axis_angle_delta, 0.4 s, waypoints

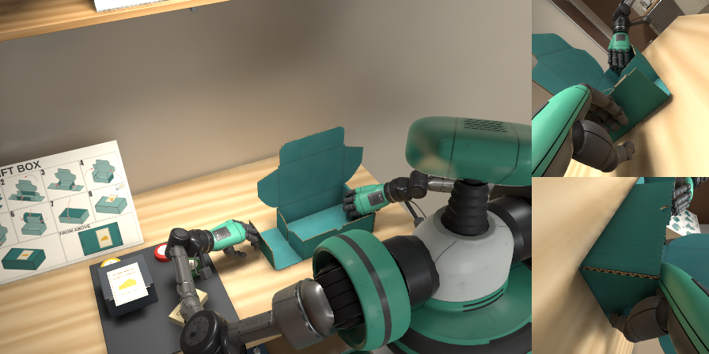R 521 -119 884, 71 0 -70, 0 100 0, 4, tips 14 38 124, 20 57 123, 5 58 124, -12 58 121, -28 59 109. L 495 229 895, 16 -48 -86, 0 87 -49, 23, tips 15 -28 124, 21 -67 126, 4 -66 125, -12 -66 121, -28 -69 109. Base. Camera -448 554 1912, 73 -30 -61, -41 -91 -4

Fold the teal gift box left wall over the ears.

right position: 0.0 -0.2 -1.1; rotation: -0.14 -0.99 -0.02 0.9; gripper: 0.0; thumb: 0.4 2.3 -1.0; index: 0.0 -0.6 -0.2; middle: -0.1 -0.4 -0.1; ring: 0.0 -0.2 0.0
left position: 0.2 -4.2 -1.1; rotation: -1.00 -0.02 0.00 10.9; gripper: 2.3; thumb: 0.0 0.0 0.0; index: 0.0 0.0 0.0; middle: 0.0 0.0 0.0; ring: 0.0 0.0 0.1; little: 0.0 0.0 0.0
base: 0.0 0.0 0.0
